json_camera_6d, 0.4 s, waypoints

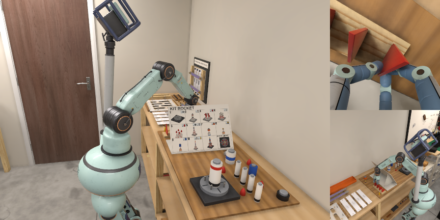R 166 149 1606, -5 90 43, 98 -5 21, 1, tips 0 -11 144, 5 5 142, -6 5 142. Base. Camera 1595, 2 -94 -34
{"arm": {"position": [0.166, 0.149, 1.606], "rotation": [-0.212, -0.434, 0.876, 0.976, -0.050, 0.211], "gripper": 0.001, "thumb": [0.000, -0.011, 0.144], "index": [0.005, 0.005, 0.142], "middle": [-0.006, 0.005, 0.142]}, "base": [0.000, 0.000, 0.000]}

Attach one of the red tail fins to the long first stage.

{"arm": {"position": [0.166, 0.142, 1.604], "rotation": [-0.211, -0.434, 0.876, 0.976, -0.050, 0.211], "gripper": 0.012, "thumb": [0.000, 0.009, 0.132], "index": [-0.015, -0.008, 0.125], "middle": [0.014, -0.008, 0.125]}, "base": [0.000, 0.000, 0.000]}
